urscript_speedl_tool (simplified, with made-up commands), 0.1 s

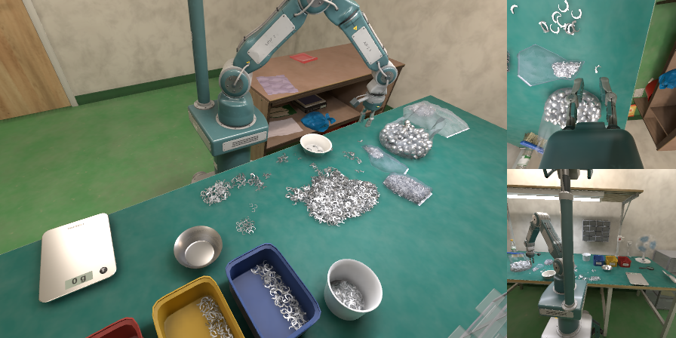R 471 562 907, -1 100 0, -44 0 90, 23. Camera 680, 3 68 73, 100 -5 0

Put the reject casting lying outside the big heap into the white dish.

speedl(in_tool([-0.054, 0.005, 0.032, 0.00, 0.00, 0.00]), a=5)
rq_move(170)
